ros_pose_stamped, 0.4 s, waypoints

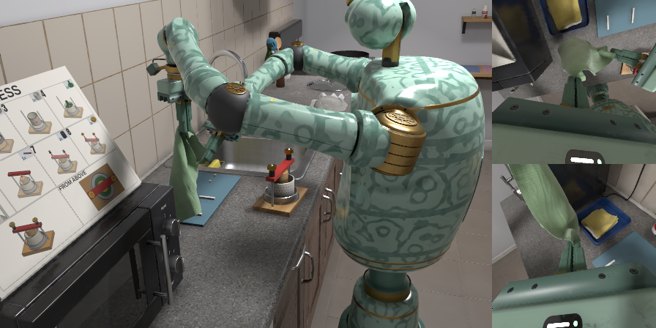R 501 -33 240, 39 65 -65, 86 -51 0, 2. L 511 86 364, 1 0 -100, -54 -84 -1, 2. Base. Camera 128 1126 726, 20 -90 -39, -98 -21 -4
right_pose: {position: {x: 0.5009, y: -0.0329, z: 0.2400}, orientation: {x: -0.792, y: -0.448, z: -0.360, w: 0.207}}
right_gripper: {position: 0.0018}
left_pose: {position: {x: 0.5114, y: 0.0859, z: 0.3639}, orientation: {x: -0.960, y: 0.281, z: -0.004, w: 0.003}}
left_gripper: {position: 0.0018}
base: {forward: 0.0000, left: 0.0000, turn_left: 0.000}

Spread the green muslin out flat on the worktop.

right_pose: {position: {x: 0.4969, y: -0.0500, z: 0.2456}, orientation: {x: -0.797, y: -0.491, z: -0.311, w: 0.165}}
right_gripper: {position: 0.0000}
left_pose: {position: {x: 0.5146, y: 0.0869, z: 0.3539}, orientation: {x: -0.919, y: 0.394, z: -0.005, w: 0.004}}
left_gripper: {position: 0.0000}
base: {forward: -0.0002, left: 0.0001, turn_left: 0.000}
